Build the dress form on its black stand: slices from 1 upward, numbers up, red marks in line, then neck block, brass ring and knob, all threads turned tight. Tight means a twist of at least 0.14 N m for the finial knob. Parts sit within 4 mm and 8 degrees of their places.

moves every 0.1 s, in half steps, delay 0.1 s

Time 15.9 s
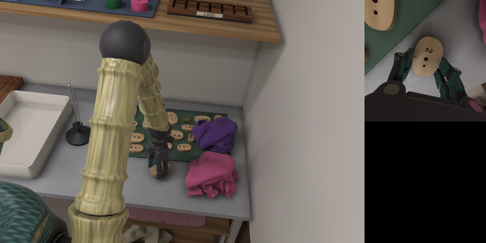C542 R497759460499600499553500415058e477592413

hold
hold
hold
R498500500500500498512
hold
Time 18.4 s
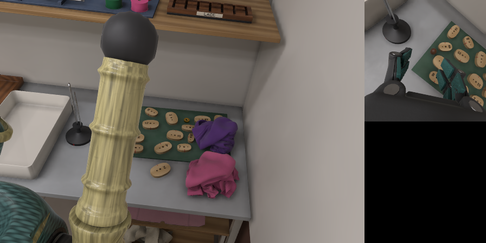C542 R449727487476581553591500541071e482578394

R447502526513450512500
R455506521511456513500
R460506520511458513500
R462506520509458513500
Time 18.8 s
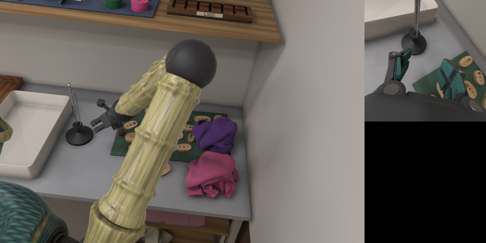C542 R436727492451574547570500572071e515594402

R466506518507460513500e647662533
R470508517507464513500e621662530
R470508513505464513500e596658527
R474510513505466511500e567642526
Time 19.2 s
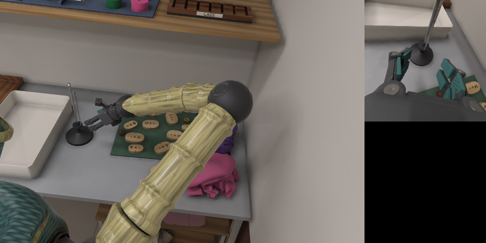C542 R428728496434567534546500589071e544625410

R481510510503474510500e540604519
R487508507501484508500e521564512
Re511534505
R498502500500498502500
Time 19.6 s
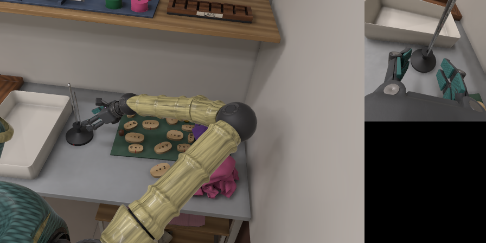C542 R424730498425563523530501595071e552646414

hold
hold
hold
hold
R496500502500500500465
